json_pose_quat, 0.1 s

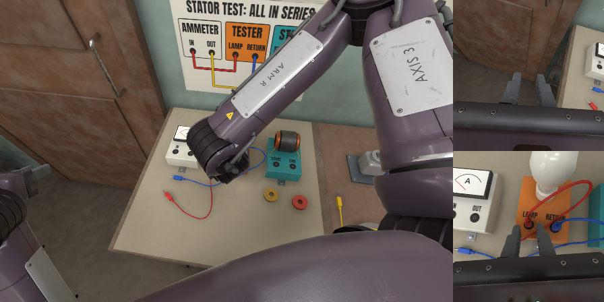R 449 -148 88, 58 -19 -79, -31 -95 1, 24. L 484 270 206, 74 -20 -64, -26 -97 1, 24. Base. Head -21 54. Camera 124 -26 597, 54 -21 -81, -36 -93 0
{"right": {"position": [0.449, -0.148, 0.088], "rotation": [0.054, 0.935, -0.146, 0.317], "gripper": 0.024}, "left": {"position": [0.484, 0.270, 0.206], "rotation": [0.059, 0.899, -0.117, 0.419], "gripper": 0.024}, "base": [0.000, 0.000, 0.000], "head": [-0.369, 0.943]}

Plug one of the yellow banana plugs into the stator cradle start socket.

{"right": {"position": [0.440, -0.148, 0.131], "rotation": [0.055, 0.935, -0.146, 0.317]}}
